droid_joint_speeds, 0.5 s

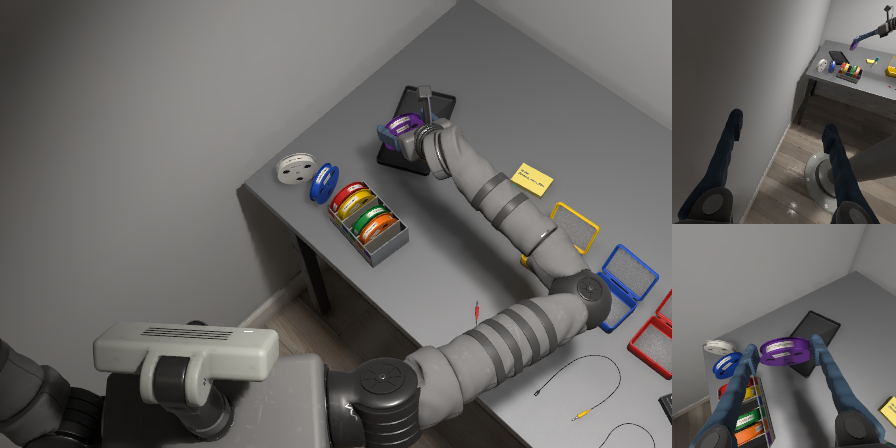R joints 62 66 -59 107 -133 59 8, 660 -324 207, 72 26 -65, 33 -94 -1, 81. L joints 155 24 72 125 3 136 132, 165 507 361, 76 -39 -52, -51 -86 -10, 124. Camera -296 -277 1594, 47 7 -88, -6 -99 -11

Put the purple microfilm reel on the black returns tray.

[-0.02, -0.40, -0.02, -0.70, -0.11, -0.17, -0.07, 0.40, 0.00, 0.00, 0.00, 0.00, 0.00, 0.00, 0.00, 0.00]
